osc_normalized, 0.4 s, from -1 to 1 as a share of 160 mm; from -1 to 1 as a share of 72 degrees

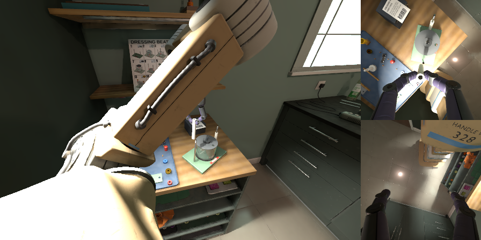R 255 -203 426, 0 0 -100, 0 100 0, 126, tips 0 -74 146, 0 74 147. L 350 469 271, 15 8 -99, 46 -89 0, 10, tips 0 13 145, 0 -13 146. Base. Head 61 31. Camera 62 79 568, 42 75 -52, 87 -49 0

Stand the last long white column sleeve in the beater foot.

[0.000, 0.000, 0.000, 0.000, 0.000, 0.000, -1.00, 0.000, 0.000, 0.000, 0.000, 0.000, 0.000, 0.054, -0.021, -0.021, 0.009, 0.003, 0.001, 1.00, 0.000, 0.000, 0.000, 0.000, 0.000, 0.000, 0.000, 0.000, 0.000, 0.000, 0.000]
